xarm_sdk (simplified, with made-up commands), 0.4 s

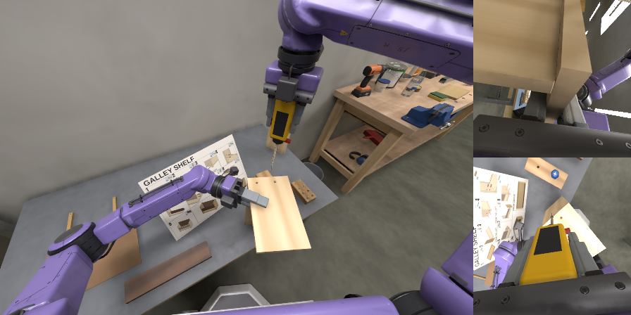R 445 -137 525, 0 -1 -100, -54 -84 0, 46. L 346 -98 316, -48 -88 0, -1 0 100, 19. Base. Camera 129 -6 761, 67 -5 -74, -8 -100 0
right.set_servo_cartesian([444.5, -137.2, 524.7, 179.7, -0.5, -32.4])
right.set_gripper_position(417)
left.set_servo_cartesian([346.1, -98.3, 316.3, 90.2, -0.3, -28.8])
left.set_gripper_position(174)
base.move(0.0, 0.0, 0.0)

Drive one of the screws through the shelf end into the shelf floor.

right.set_servo_cartesian([412.6, -89.2, 524.2, 180.1, -0.2, -35.3])
right.set_gripper_position(327)
left.set_servo_cartesian([346.1, -98.2, 316.0, 90.0, 0.2, -28.7])
left.set_gripper_position(1)
base.move(-0.2, 0.0, 0.0)
